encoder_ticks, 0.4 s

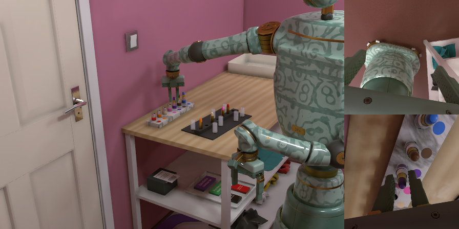R joints 73 52 121 47 -64 -86 45, 171 -775 73, 0 1 -100, -83 55 0, 23. L joints 26 -5 -44 89 62 -136 97, 385 -5 17, 0 0 -100, 0 -100 0, 110. Torso joints 372. Base. Camera 1239 897 801, -49 -78 -38, -84 55 -4
2878,2643,3421,2586,1324,1075,2559,23,2347,1995,1550,3055,2757,505,3151,110,372,0,0,2048

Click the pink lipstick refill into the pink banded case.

2951,2629,3358,2645,1323,1042,2545,23,2346,1996,1551,3056,2757,506,3150,110,372,0,0,2048
